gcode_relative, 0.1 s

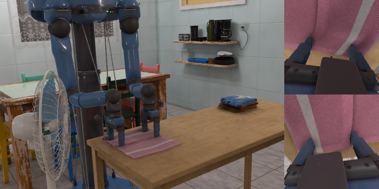R 429 -108 799, 1 0 -100, 100 1 1, 93. L 439 94 799, 2 0 -100, -100 -1 -2, 93. Base. Camera 1690 -779 1348, -81 54 -22, 56 83 -4

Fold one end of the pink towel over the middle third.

T1 G91 G1 X0.1 Y0.0 Z5.0 A0.0 B0.0 C0.0 S93.6
T2 G91 G1 X0.2 Y0.0 Z5.0 A-0.1 B0.7 C0.0 S93.9
